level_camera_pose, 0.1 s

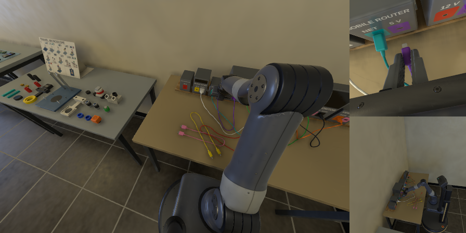R 287 529 565, 15 86 48, 96 0 -29, 13. Base. Camera 593, 0 79 61, 100 0 0
R572632391515586548596500471013 B500500500

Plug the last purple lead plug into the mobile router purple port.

R572633394515586548596500471000
